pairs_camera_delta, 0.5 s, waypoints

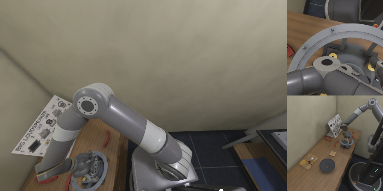R -301 450 640, 37 51 78, 21 77 -60, 23, tips 0 30 123, 30 -53 60, 0 76 182, -30 -54 58. Base. Camera 865, 0 -66 -75

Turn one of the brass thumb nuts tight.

position x=-5 y=+11 z=+12 rotation rx=+0.0 ry=+0.1 rz=-0.1 grip=+12 thumb thumb_x=+0 thumb_y=+0 thumb_z=+1 index index_x=+0 index_y=+1 index_z=+0 middle middle_x=+0 middle_y=+13 middle_z=-5 ring ring_x=+0 ring_y=+1 ring_z=+0 | base forward=+0 left=+0 turn_left=+0.0
